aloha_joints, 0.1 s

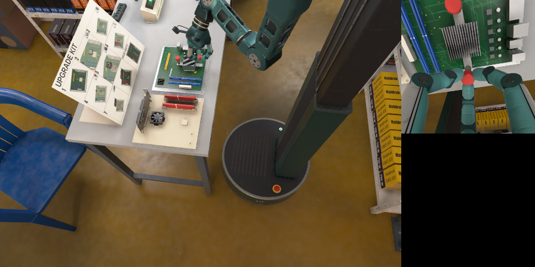R joints 39 3 108 43 -104 102, 371 -140 80, 4 0 -100, -62 -78 -2, 14, tips 0 -16 152, 14 8 152, -12 7 151. Torso joints 823. Base. Camera 158 593 968, 15 -39 -91, -98 -18 -9
[0.687, 0.044, 1.879, 0.751, -1.820, 1.778, 0.10, 0.000, -0.016, 0.152, 0.014, 0.008, 0.152, -0.012, 0.007, 0.151, 0.823, 0.000, 0.000, 0.000]

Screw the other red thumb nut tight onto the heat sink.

[0.688, 0.041, 1.874, 0.750, -1.814, 1.768, 0.00, 0.000, -0.004, 0.146, -0.001, -0.002, 0.143, 0.002, -0.003, 0.143, 0.823, 0.000, 0.000, 0.000]
